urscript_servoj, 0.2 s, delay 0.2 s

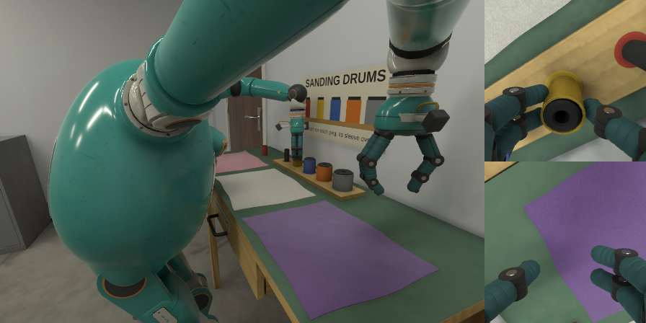R joints 111 102 -91 117 -74 84 61, 394 -379 1000, -1 0 -100, -91 42 1, 44, tips 0 -31 145, 12 30 147, -12 30 147. L joints 104 52 -84 93 -83 79 118, 514 111 920, 1 -3 -100, 57 82 -1, 28, tips 0 23 145, 12 -22 146, -12 -22 146. Torso joints 452. Base. Camera 28 -640 1160, 31 91 -28, 94 -33 -5
servoj([1.9297, 1.7750, -1.5963, 2.0356, -1.2923, 1.4636, 1.0664]) # right
rq_move(165) # right
set_thumb([0.000, -0.031, 0.145]) # right
set_index([0.012, 0.030, 0.147]) # right
set_middle([-0.012, 0.030, 0.147]) # right
servoj([1.8130, 0.9015, -1.4691, 1.6226, -1.4525, 1.3722, 2.0649]) # left
rq_move(199) # left
set_thumb([0.000, 0.023, 0.145]) # left
set_index([0.012, -0.022, 0.146]) # left
set_middle([-0.012, -0.022, 0.146]) # left
set_torso([0.452])
set_base([0.000, 0.000, 0.0000])

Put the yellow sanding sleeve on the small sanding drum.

rq_move(166) # right
set_index([0.012, 0.030, 0.146]) # right
rq_move(182) # left
set_thumb([0.000, 0.027, 0.145]) # left
set_index([0.012, -0.027, 0.146]) # left
set_middle([-0.012, -0.028, 0.147]) # left
